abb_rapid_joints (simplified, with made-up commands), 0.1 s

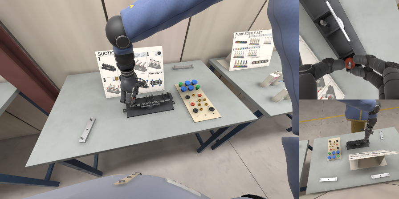R joints 118 2 -107 117 -63 18 38, 529 173 98, 0 -1 -100, -97 22 0, 14, tips 0 -20 158, 15 17 160, -15 17 159. Torso joints 613. Base. Camera 133 10 576, 65 10 -76, 16 -99 0
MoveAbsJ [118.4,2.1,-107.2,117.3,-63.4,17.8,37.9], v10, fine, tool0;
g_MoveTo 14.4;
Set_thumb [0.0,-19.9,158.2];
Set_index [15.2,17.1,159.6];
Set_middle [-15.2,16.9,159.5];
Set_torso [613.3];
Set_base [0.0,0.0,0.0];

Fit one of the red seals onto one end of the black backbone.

g_MoveTo 0.0;
Set_thumb [0.0,-18.1,156.9];
Set_index [15.2,14.8,158.6];
Set_middle [-15.2,14.2,158.3];
